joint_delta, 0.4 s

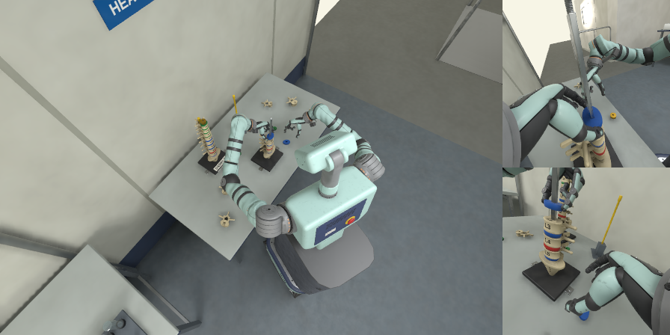R joints 39 42 -10 101 104 -90 32, 523 -169 852, -25 42 -87, 82 56 4, 41, tips 13 3 105, 12 76 105, 6 36 62. L joints 71 24 -27 78 122 -103 32, 521 -23 945, -51 -27 -82, -44 90 -2, 26, tips 13 -13 104, 13 -66 106, 5 -38 53. Torso joints 178. Base. Camera -125 395 2056, 42 -19 -89, -48 -88 -4

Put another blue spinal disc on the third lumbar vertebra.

Rt500500500i500500500m500500499 L474491498494476513468485t501487498i502516497m500500500 B500500500
